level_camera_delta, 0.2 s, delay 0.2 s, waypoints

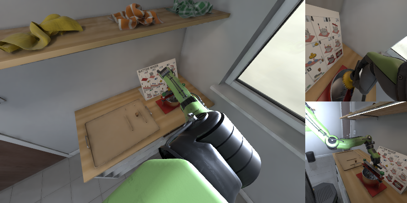R 165 614 631, 0 100 2, 83 -1 55, 0, tips 17 40 104, 20 50 105, 6 44 66, -10 42 59. Base. Head -41 53. Camera 806, 0 79 61, 100 0 0

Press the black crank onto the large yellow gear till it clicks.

R501516499499501501500t504524483i505479484m500501497r500500498 B500500500 E500500
